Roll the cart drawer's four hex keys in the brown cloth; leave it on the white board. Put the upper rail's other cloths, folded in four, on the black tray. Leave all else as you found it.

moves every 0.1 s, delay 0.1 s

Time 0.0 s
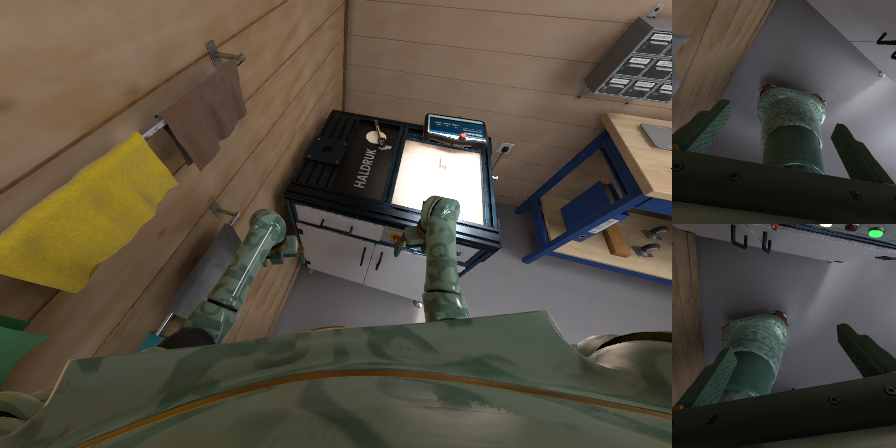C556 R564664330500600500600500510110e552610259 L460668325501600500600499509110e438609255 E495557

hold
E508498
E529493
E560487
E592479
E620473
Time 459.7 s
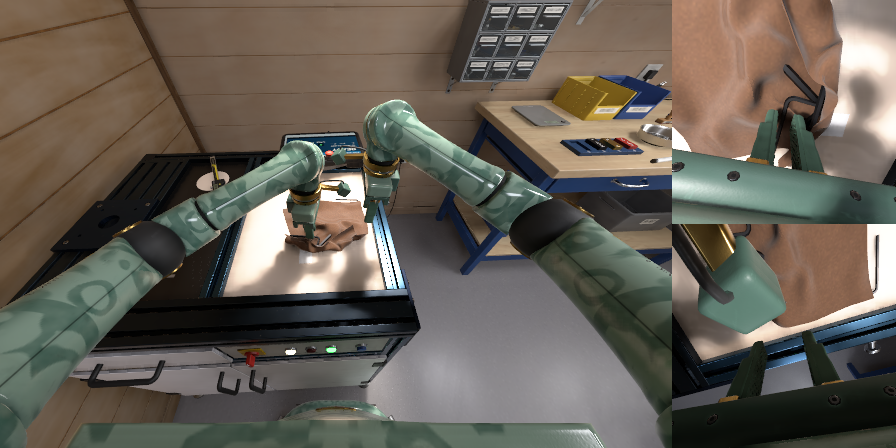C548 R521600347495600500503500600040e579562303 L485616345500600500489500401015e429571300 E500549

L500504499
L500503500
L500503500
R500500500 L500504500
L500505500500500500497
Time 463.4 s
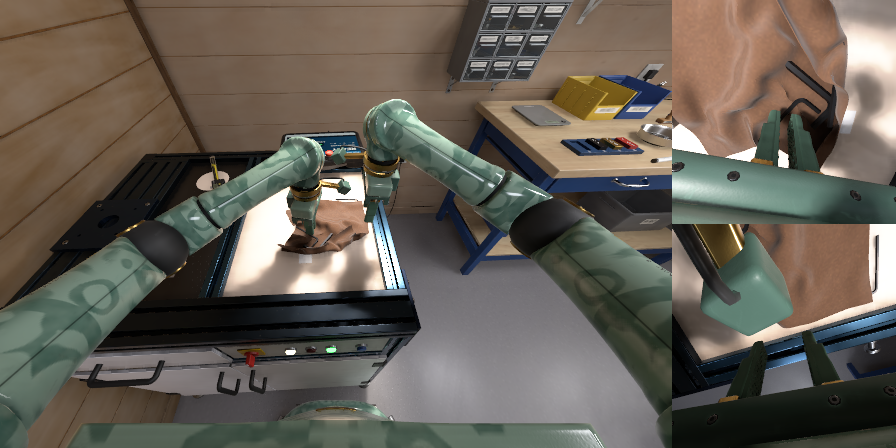C548 R521599347495600500503500600040e579562303 L485614347500600500481500402010e430571301 E500549

L495500501500517500504
L496501501500517500500
L496501501500517500504
L496501501500517500500
L496501501500516500500
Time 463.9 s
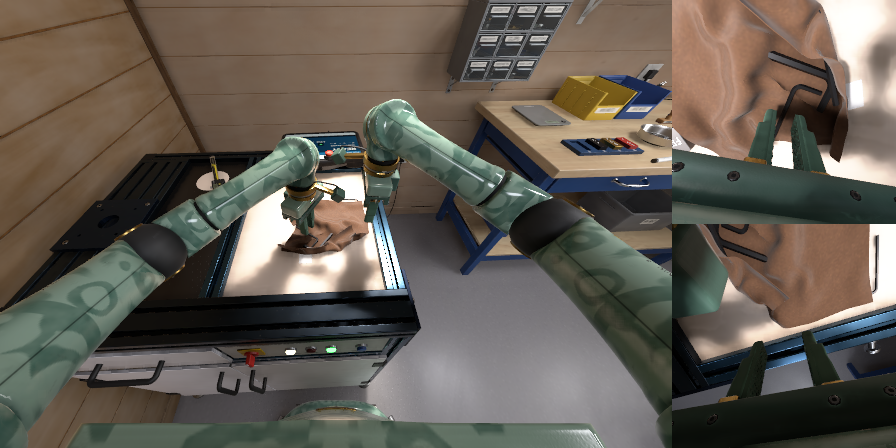C548 R521599347495600500503500600040e579562303 L482615348500600500450500413018e429572300 E500549

L497503501500510500500
L499506500
L500508500
L500507499
L500505499
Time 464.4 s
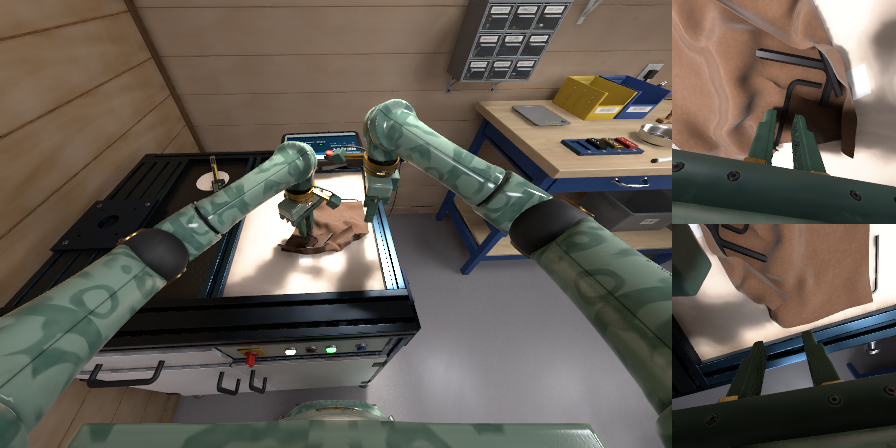C548 R521599347495600500503500600040e579562303 L482617348500600500440500420018e429574299 E500549

L500503499
L500503500
L500502500
hold
hold
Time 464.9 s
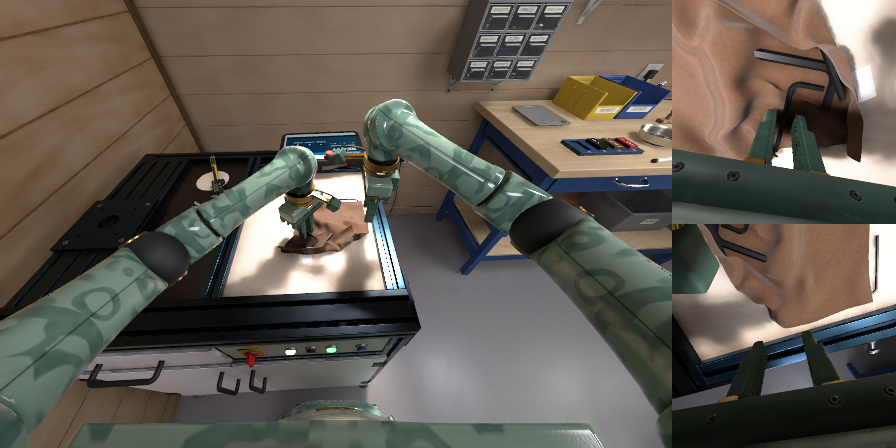C548 R521599347495600500503500600040e579562303 L482620348500600500440500420018e429575298 E500549

L500500499
L500500499500500500491
L500500500500500500491
L500499500500500500494
hold
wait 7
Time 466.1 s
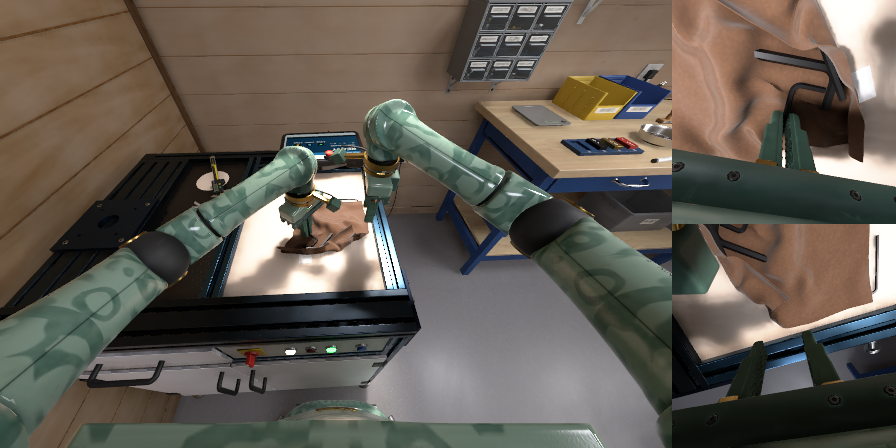C548 R521599347495600500503500600040e579562303 L482620348500600500440500420005e429575298 E500549

hold
hold
hold
hold
hold
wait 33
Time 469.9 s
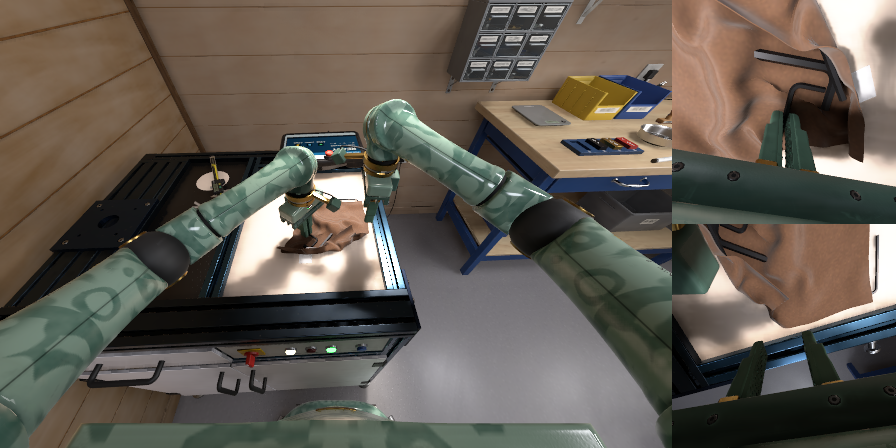C548 R521599347495600500503500600040e579562303 L482620348500600500440500420005e429575298 E500549

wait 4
L500496501
L500493502
L499491502
L499491502
L499491503
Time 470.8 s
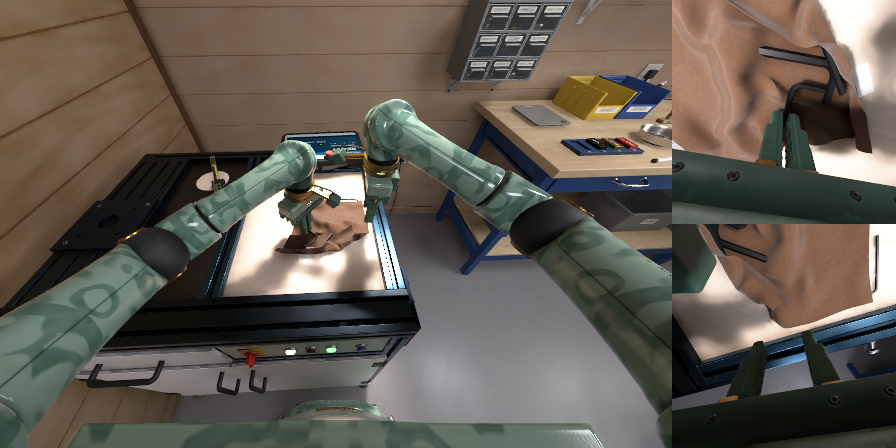C548 R521599347495600500503500600040e579562303 L481617349500600500440500420005e429573299 E500549

L500492502
L500495501
hold
hold
hold
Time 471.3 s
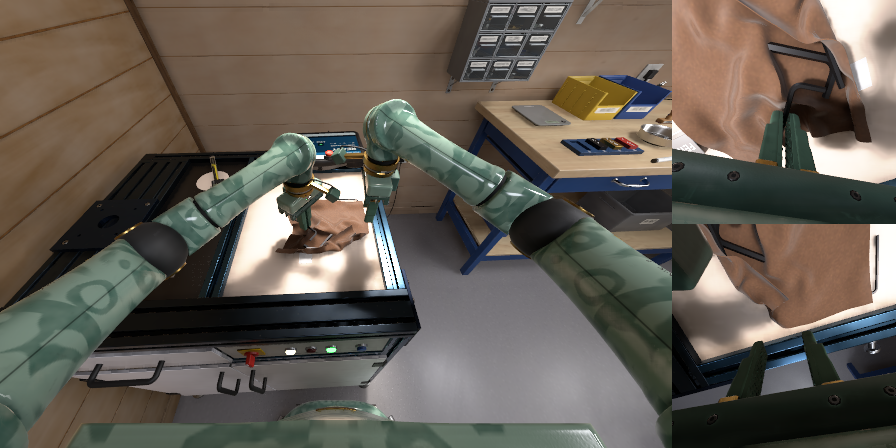C548 R521599347495600500503500600040e579562303 L481614350500600500440500420005e429571300 E500549

hold
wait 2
L492494504
L485489509
L482488510e494495501
L481489510
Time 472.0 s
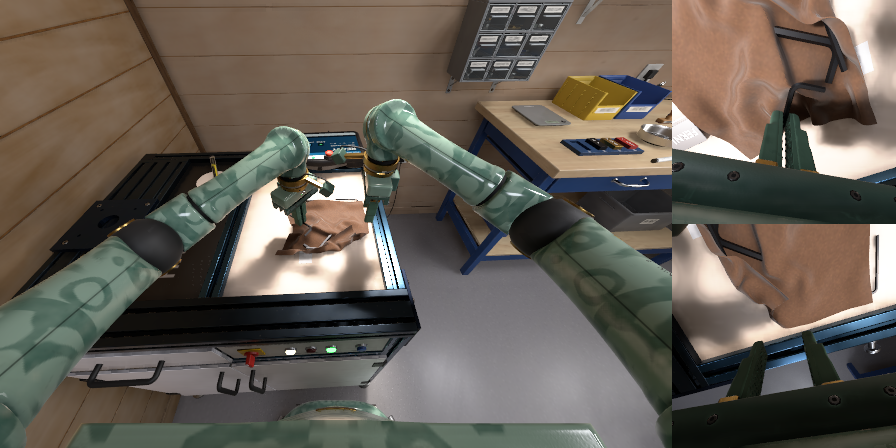C548 R521599347495600500503500600040e579562303 L477611353500600500440500420005e428570301 E500549

L478495510
L474502510
L472505510
L472505510
L472505510
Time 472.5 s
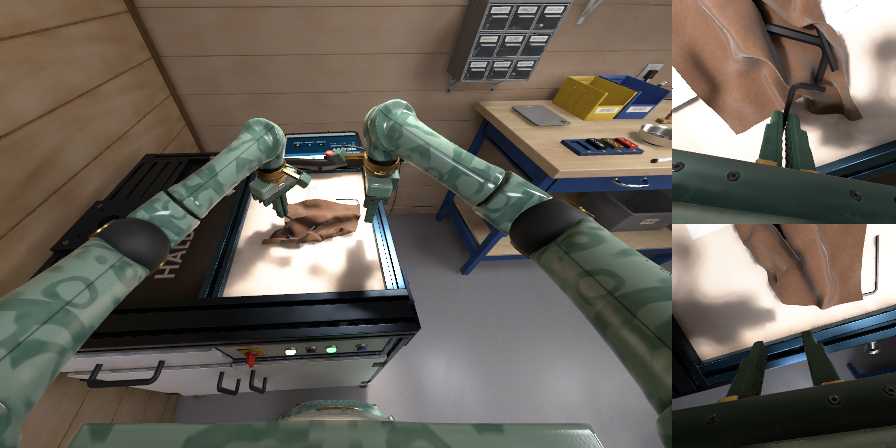C548 R521599347495600500503500600040e579562303 L464611359500600500440500420005e423569300 E500549

L472505510
L472505510
L474505509
L484506505
L495507501
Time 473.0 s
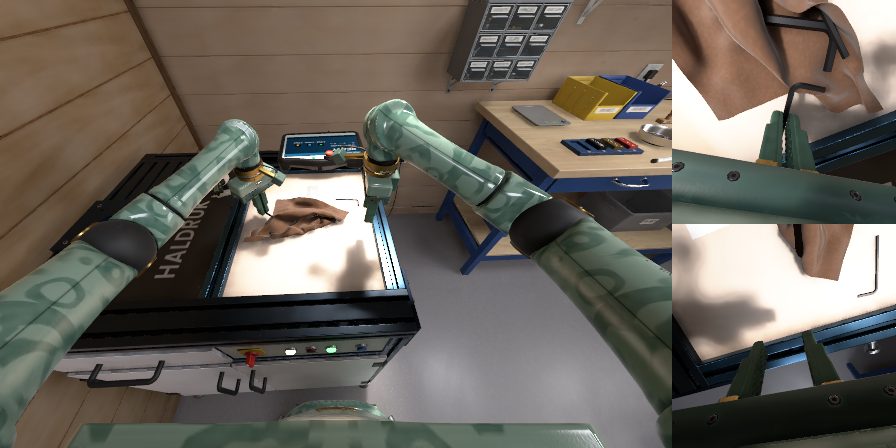C548 R521599347495600500503500600040e579562303 L449615364500600500440500420005e419569299 E500549

L499507500
L500507499
L501508499
L501507500
L500504500
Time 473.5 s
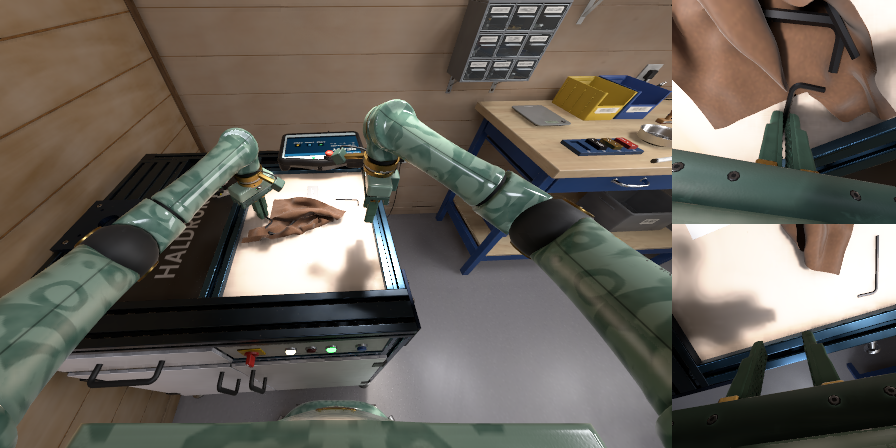C548 R521599347495600500503500600040e579562303 L449619364500600500440500420005e419570298 E500549

hold
L500499499
hold
hold
hold
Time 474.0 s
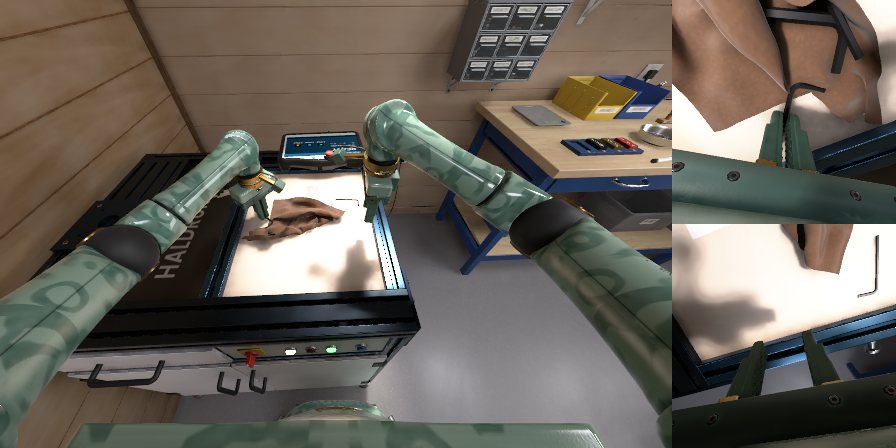C548 R521599347495600500503500600040e579562303 L449620364500600500440500420005e419571298 E500549

hold
L500500500500500500511
hold
L500499499
hold
L500498499
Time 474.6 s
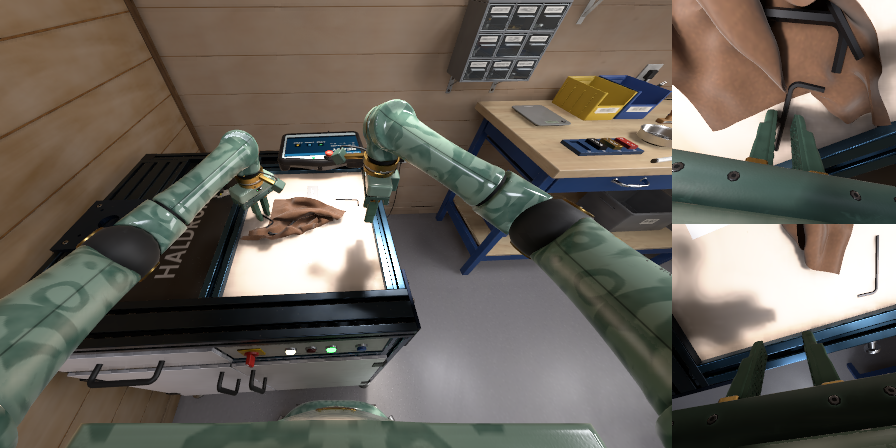C548 R521599347495600500503500600040e579562303 L449620364500600500440500420016e419571298 E500549

L501492499
L502486498
L503484498
L505486496500498500503
L514488487500492500500
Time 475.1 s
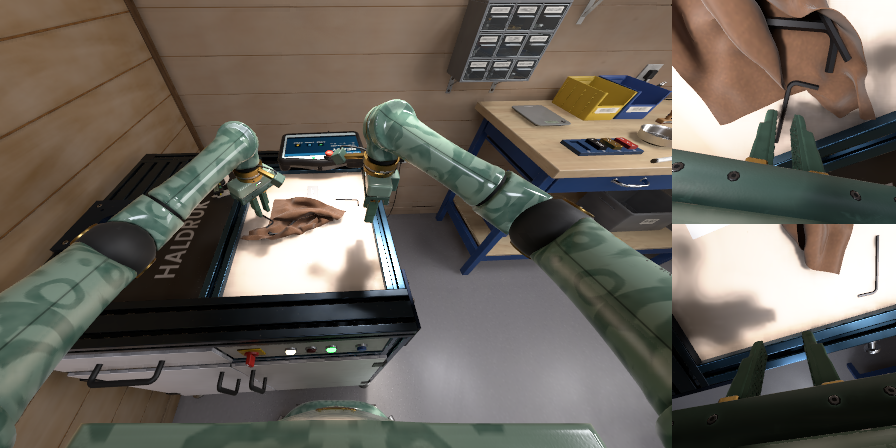C548 R521599347495600500503500600040e579562303 L450614364500600500440500420016e418569299 E500549

L524490478500487500500
L529492474500485500500
L530493474499484500500
L529492475499484500500
L529492475499484499503
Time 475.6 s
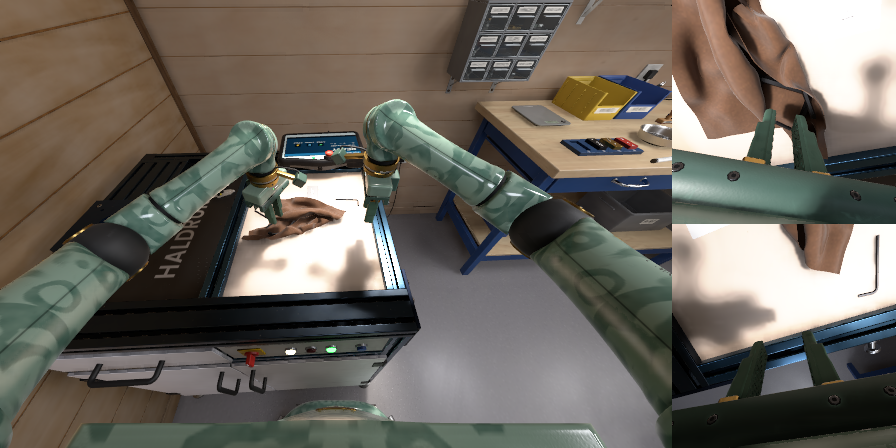C548 R521599347495600500503500600040e579562303 L461610353500600501460501408019e416569298 E500549

L530492474499484499500
L530492474499484500503
L530491474500484500500
L527492477500485499500e508494505
L516495486499491499500
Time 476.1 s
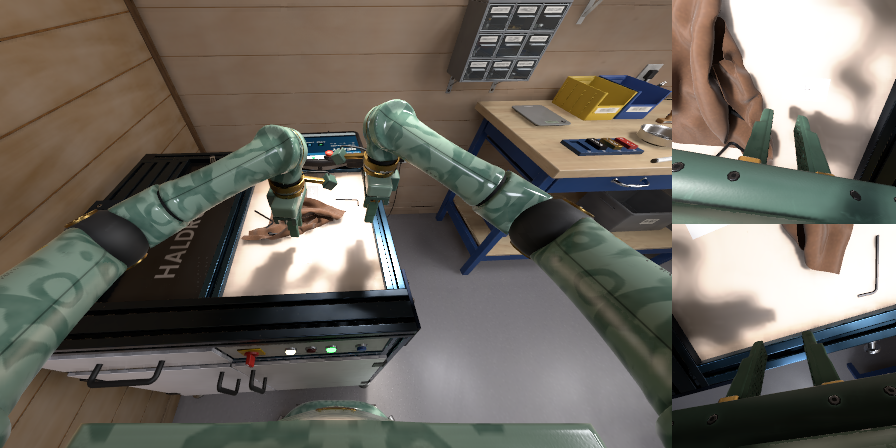C548 R521599347495600500503500600040e579562303 L479605338499600501492501400024e418565300 E500549

hold
hold
hold
R495499503502500499504 L492497508502500500506
R490498508503500499507 L484495518503500500512
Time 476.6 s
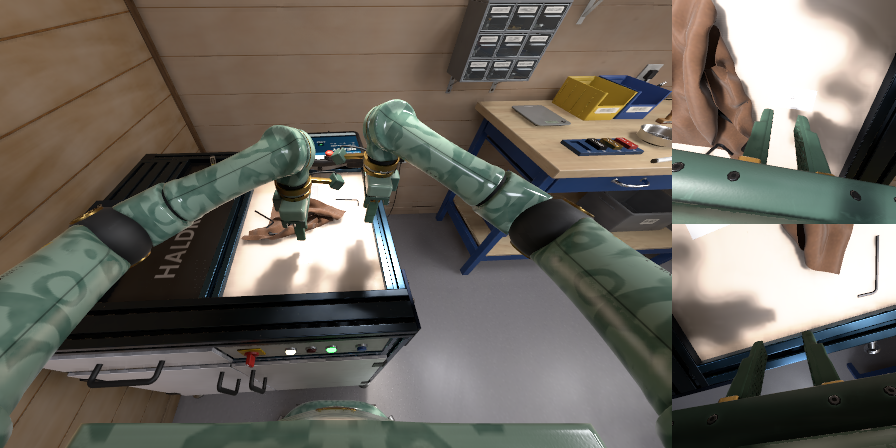C548 R521599347495600500503500600040e579562303 L481604336500600500497500400024e419564301 E500549

R487498510503500499500 L480494521504500500500
R487499509503500499503 L480494521504500500518
R488499509503500499500 L481494520504500500500
R488498509504500499504 L481494520504500500515
R487498509504500499500 L481494520504500500500
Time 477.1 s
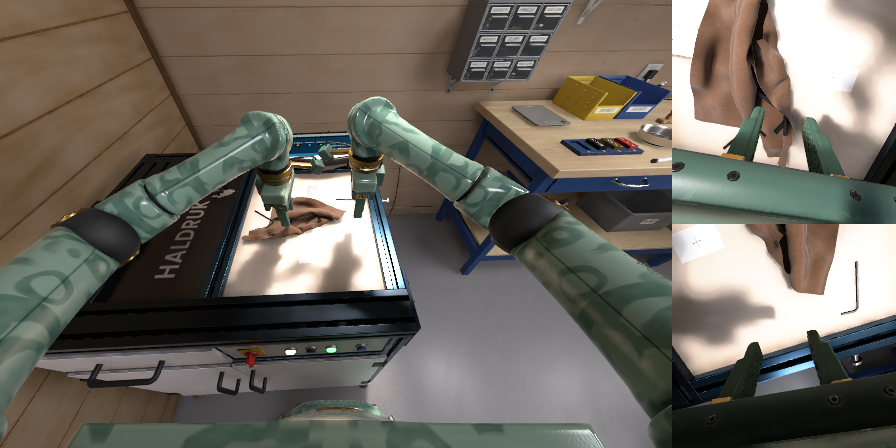C548 R514599353497600506503495600054e571561304 L470601348500600507497507400047e415563300 E500549

R487499509503500499503 L481494521504500500506e497502498
R488498509503500499500 L481494521504500500500e498503498
R488498510504500499503 L481494520504500500506
R488498509504500499500 L481494520505500500500
R489498508503500499500 L482494519505500500500
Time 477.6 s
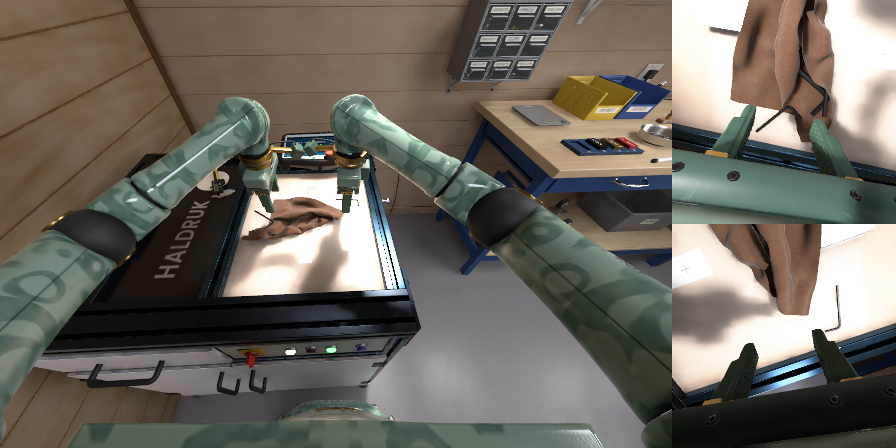C548 R507598358499599512503488599060e562559305 L460598360501599514497514401059e413563299 E500549

R493499505502500499500 L489496511
hold
hold
hold
R501507503499500500494 L500508507499500501495
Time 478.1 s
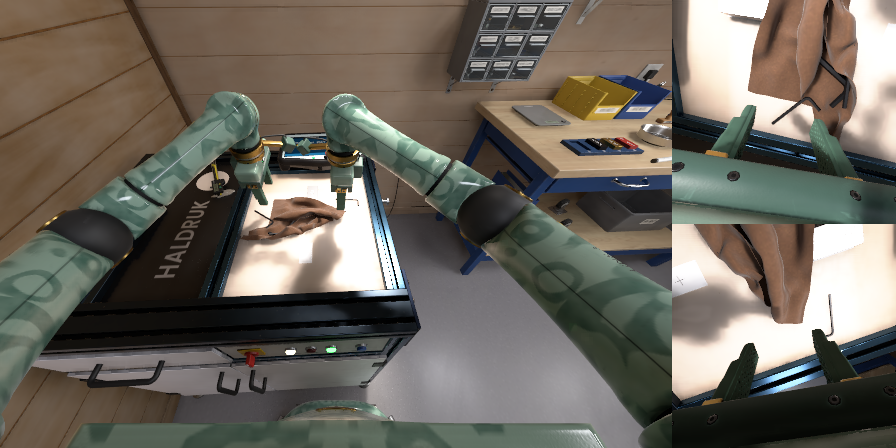C548 R505598360500599514503486599060e558558306 L456597364501598518497518402059e413563299 E500549

R501515507498500500487 L500517514497500501489
R501519509497500500500 L501520517496500500500
R501518509498500500494 L501519516497500500495
R500517508498500500500 L500519516497500500500
R501517508498500500493 L500519516497500500494
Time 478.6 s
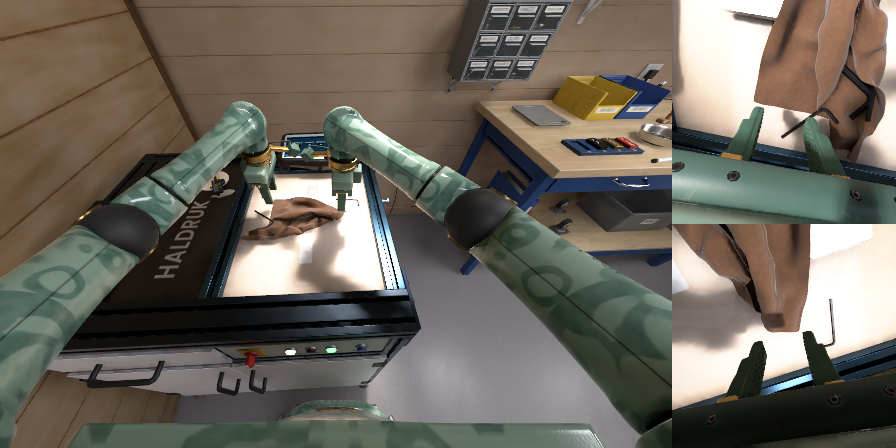C548 R505607364501600509503491600041e554559305 L456606372500599511497511401043e421563302 E500549

R501518509498500500500 L501519516498500500500
R501517509498500500500 L501518515498500500500
R500512505498500500500 L501513509498500500500
R500508501498500501500 L500508503498500500500
R500506500498500501500 L500507500498500501500
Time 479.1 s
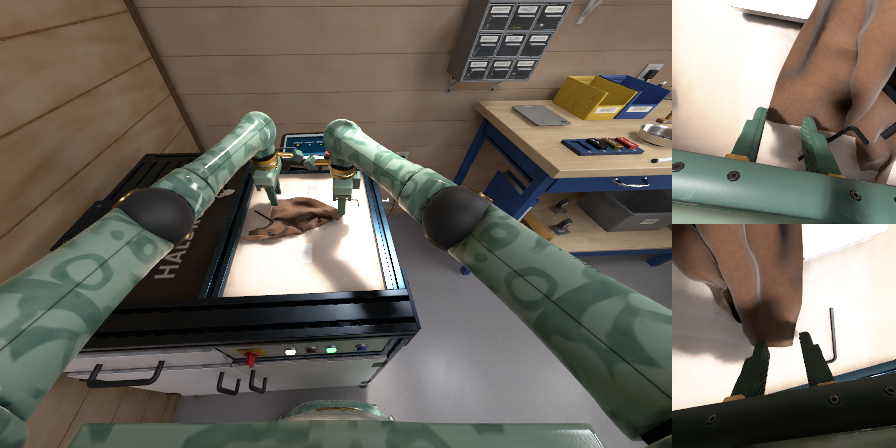C548 R506616368500600503503497600034e544557304 L457615379501600505497505400037e436559306 E500549

R500506501497500500500 L501506500498500501500
R499505501 L500506501497500500500
R499503499499500500500e481489495 L499504500498500500500e531478503
R501501499e487492497 L501501498e516489501
Le505497500
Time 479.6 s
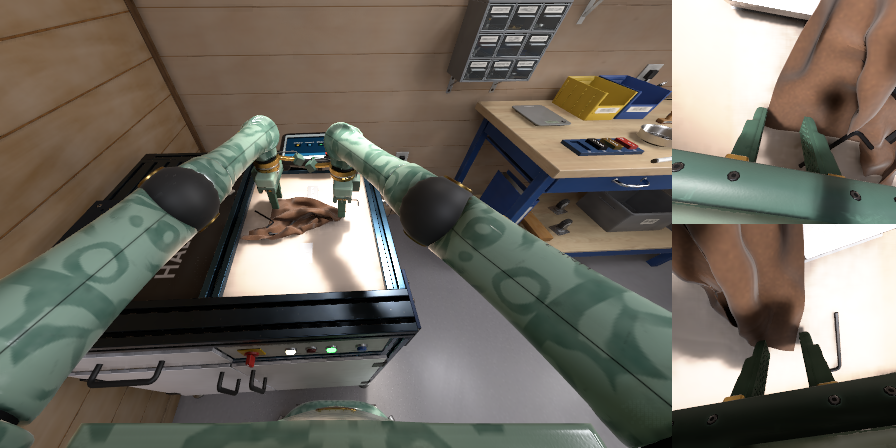C548 R506619368499600499503501600034e534552302 L456619379500600501497501400037e448551307 E500549

hold
hold
R500501500501500499500e510509503 L500500500e491508500
R500502500502501499500 L500501500501500500500e482515499
R500502500503501500500 Le483514498
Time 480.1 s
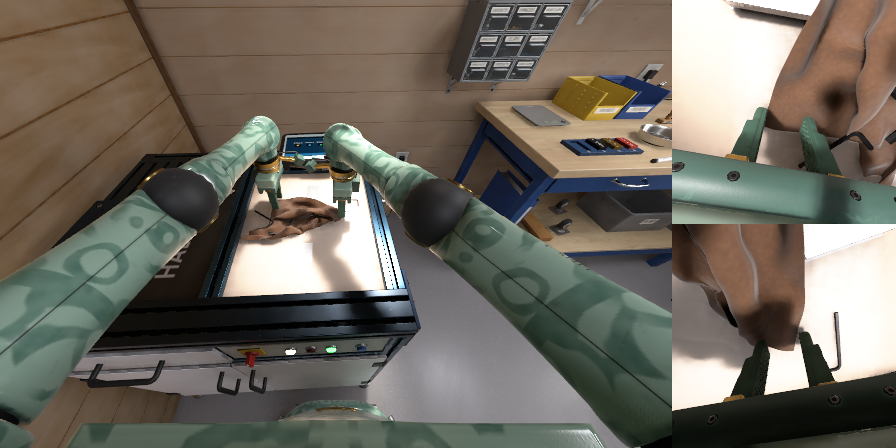C548 R506619368500600500503500600034e535552302 L457619379500600501497501400037e448552307 E500549

R500502499503500500500 L500501499501500500500
R501503499502500500500 L500502499501500500500
R500501499502500500500 L500501499501500500500
R499501497500500500500 L500501497500500500500
R500501495498500500500 L500502495499500500500
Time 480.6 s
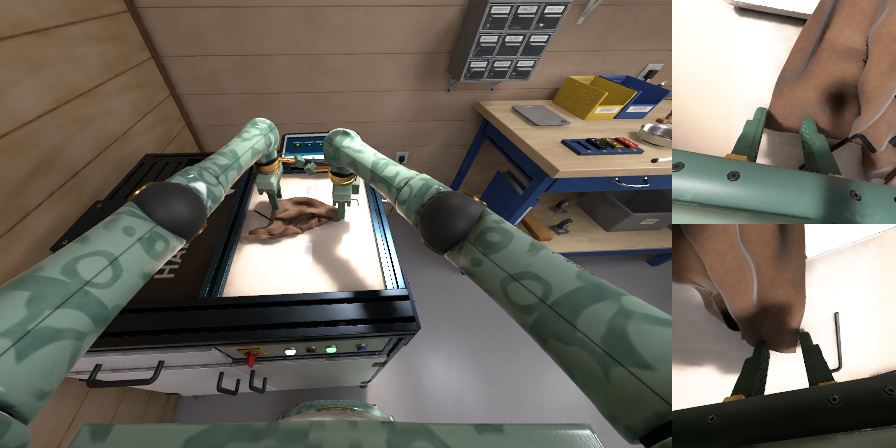C548 R506620368501600505503495600034e543559303 L456619379500600503497503400037e441557307 E500549

R499501494497500500500 L500502494498500500500
R500501494497500500500 L499502494497500500500
R500501494497500500500 L499502494497500500500
R500501494497500501500 L500502494498500500500
R499501494497500500500 L500502494498500500500
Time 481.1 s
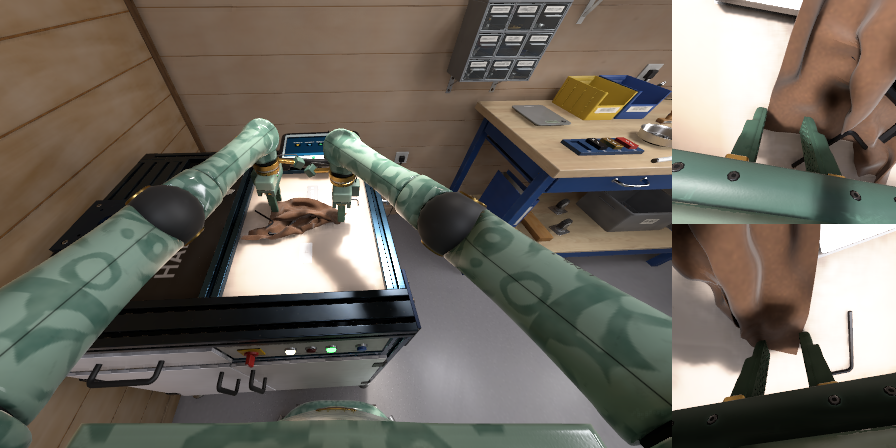C548 R505620365500600500504500600034e542559303 L456619376500600499497499400037e440558306 E500549

R500501494498500500500 L499502493497500500500
hold
R500501498499500500500
R500501499
hold
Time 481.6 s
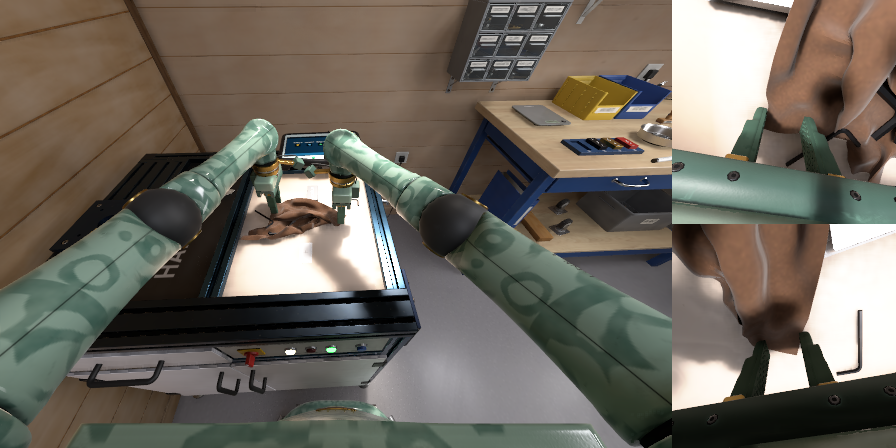C548 R505620363500600497504503600034e543560303 L456619375500600497497497400037e438559306 E500549

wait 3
R500501499499500500496 L500503498499500500496
L500502497
R500501498500500500497 L500502496499500500496
R500501497
R500501497500500500496 L500502496500500500496
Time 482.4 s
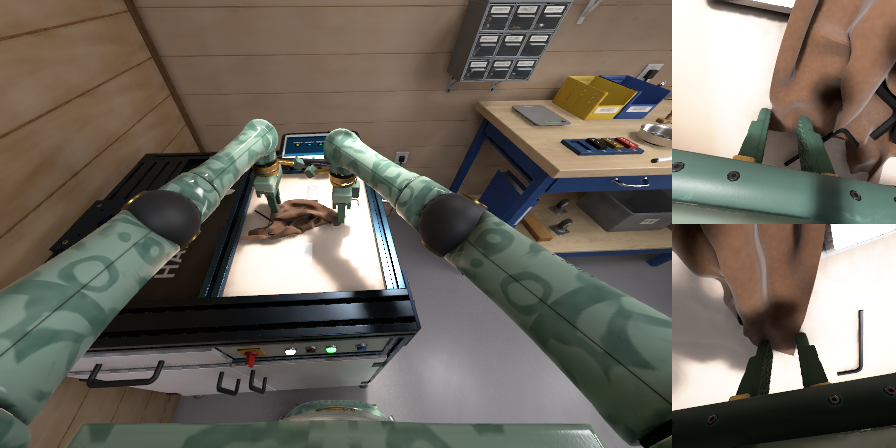C548 R505620363500600497504503600027e544560303 L456619374500600497497497400029e438560306 E500549

R500501497
R500501497499500500496 L499501496499500500495
R500501497
R500501497500500500496 L500501497499500500496
R500501497 L500501496
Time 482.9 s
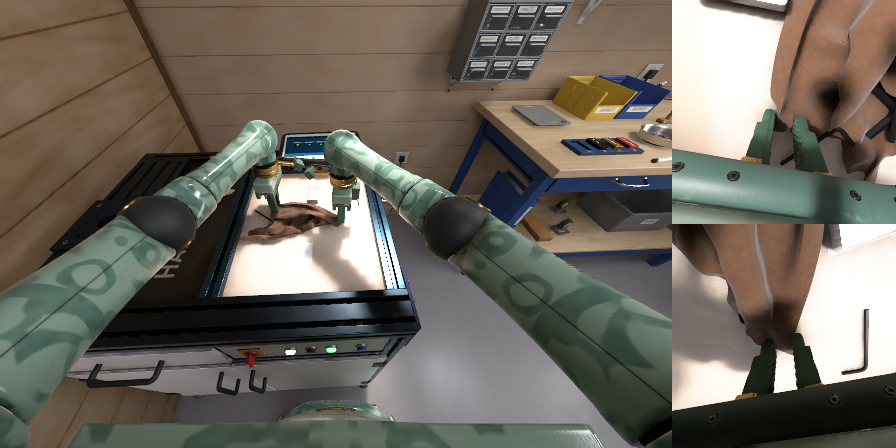C548 R505620362500600497504503600019e545561303 L456619373500600497497497400021e435562305 E500549

R500501497500500500496 L499501496500500500496
R500501497 L499501497
R500501497499500500497 L500501497500500500496
R500501497 L500501497
R500501497500500500497 L500501497499500500497
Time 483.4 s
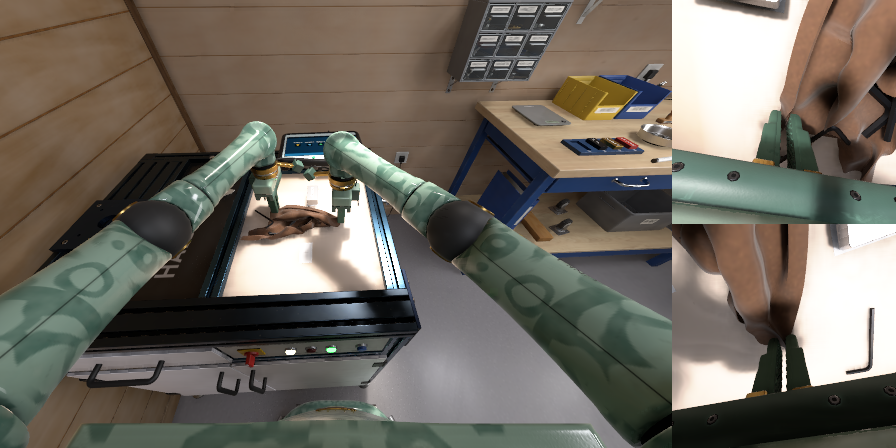C548 R505620360500600497504503600007e547563303 L456619371500600497497497400008e433564304 E500549

R500501497 L500501497e502503498
R501501497 L500501497
R501501497 L500501496
R500501497 L499501497
hold
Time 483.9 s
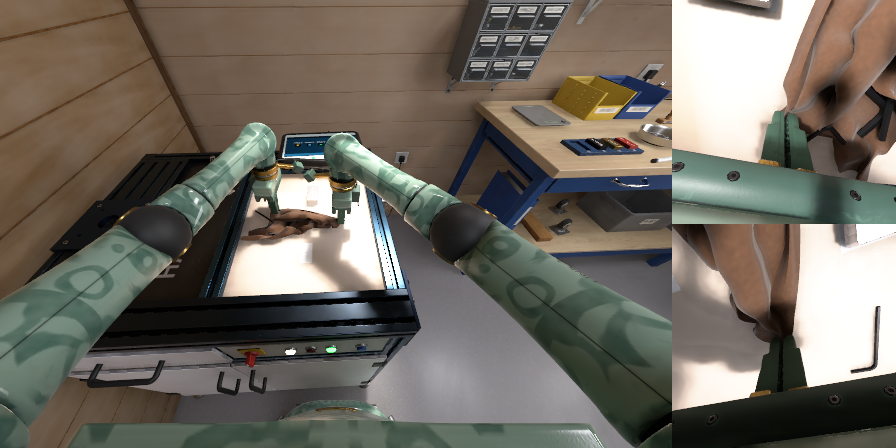C548 R505621359500600497504503600002e549564303 L456620370500600496497496400002e432566303 E500549

hold
hold
hold
R501496500501500500500 L500497499502500500500
R501492500502500500500 L500494498503500500500
R500490499503500500500 L500492498503500500500
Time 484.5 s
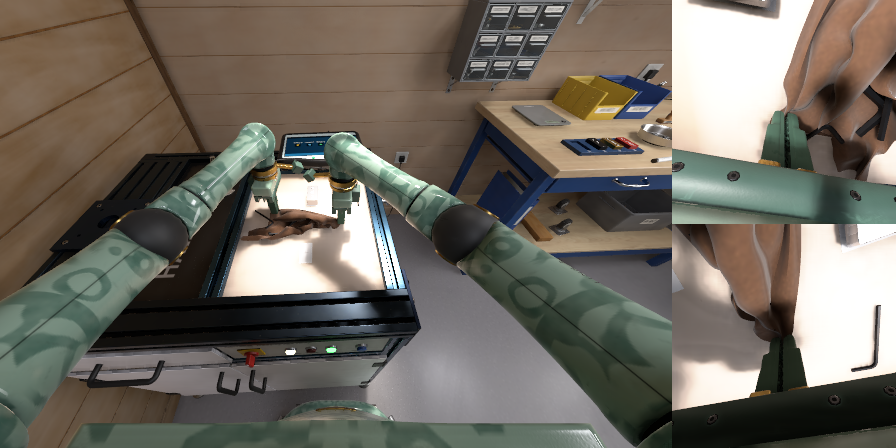C548 R505619359500600498504502600002e550565303 L456619369500600498497498400002e431566303 E500549

R500489499504500499500 L500491498503500500500
R500489499504500499500 L500492498503500500500
R500490500503500500500 L499492499504500500500
R500490500503500500500 L500492499504500500500
R500490500503500500500 L500492499503500500500
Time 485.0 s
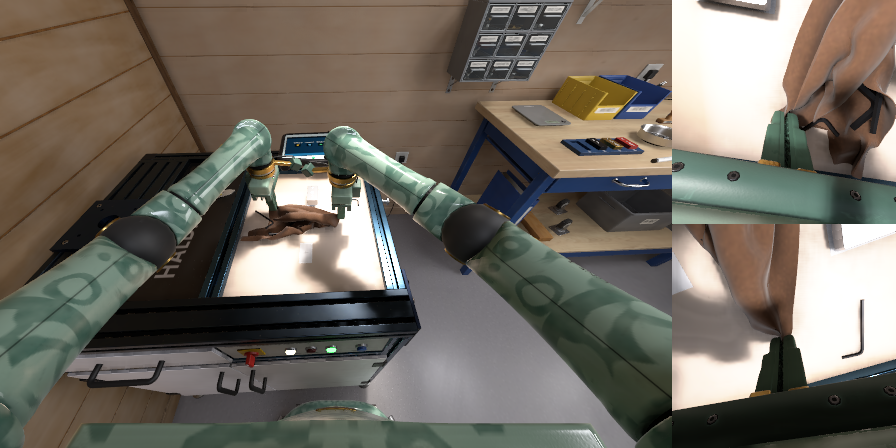C548 R505614359501600505504495600002e554565303 L456615369500600505497505400002e426568301 E500549

R500494499 L500495499
hold
hold
hold
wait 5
R497493501502500500500 L498497499502500500500
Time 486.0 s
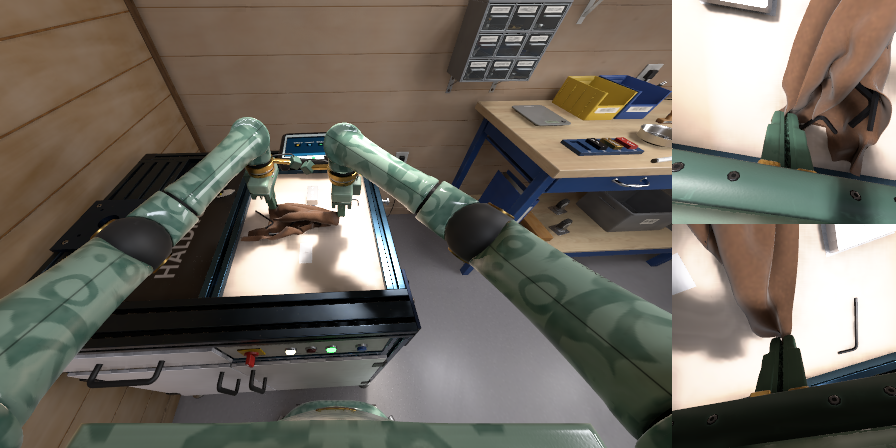C548 R505612359501600507504493600002e555565303 L456613369500600507497507400002e424569300 E500549

R493487502504500500500 L496495499504500500500
R491485501504500500500 L495495498504500500500
R492485501504500500500 L496495498504500500500
R493486502504499500500 L496495499504500500500
R493486502504500500500 L496495499504500500500
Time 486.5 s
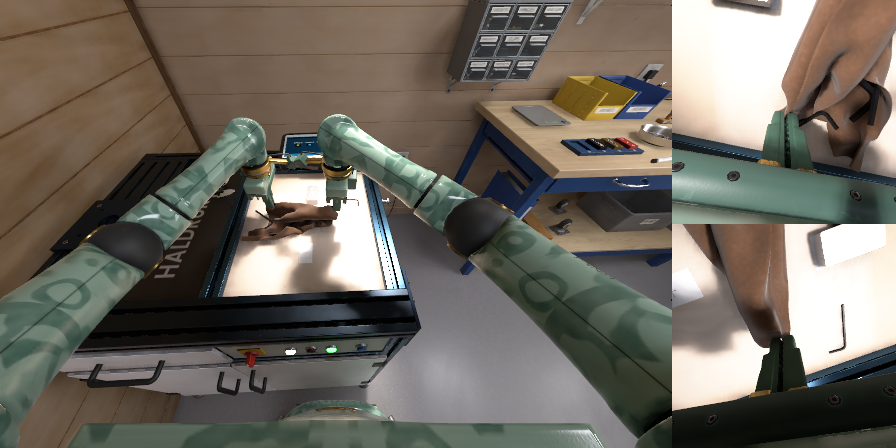C548 R502607360501599512504488599002e554562304 L455611368500599512497512401002e420570299 E500549

R492485502504500500500 L496495499504500499500
R492485502505500500500 L495495499504500499500
R492486502505500500500 L496495498504500500500
R492486502504500500500 L496495498504500500500
R492485502504500500500 L496494499504500500500
